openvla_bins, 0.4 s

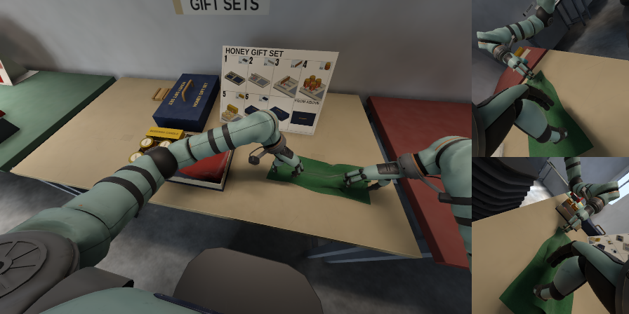R 381 90 487, 4 58 81, -96 -21 19, 46, tips 13 10 104, 17 68 105, 4 69 105. L 162 51 525, 4 57 82, -96 -21 20, 45, tips 13 -10 104, 18 -68 105, 4 -69 105. Base. Camera 512, -4 -58 -81

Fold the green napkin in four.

127 142 146 128 128 128 146 128 128 128 128 128 128 128 128 128 142 142 143 128 137 141 145 128 128 128 128 128 128 128 128 128 128 128 128
